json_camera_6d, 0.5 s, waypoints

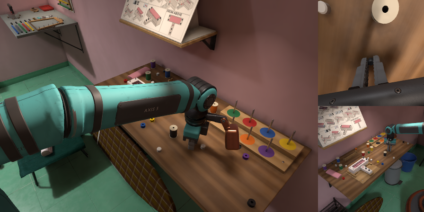R 118 138 727, 2 77 63, 35 -60 72, 12. Camera 588, -3 -78 -63
{"arm": {"position": [0.118, 0.138, 0.727], "rotation": [-0.937, -0.205, 0.283, 0.349, -0.600, 0.720], "gripper": 0.012}}

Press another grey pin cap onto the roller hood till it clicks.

{"arm": {"position": [0.067, 0.043, 0.753], "rotation": [-0.937, -0.205, 0.283, 0.349, -0.601, 0.720], "gripper": 0.000}}
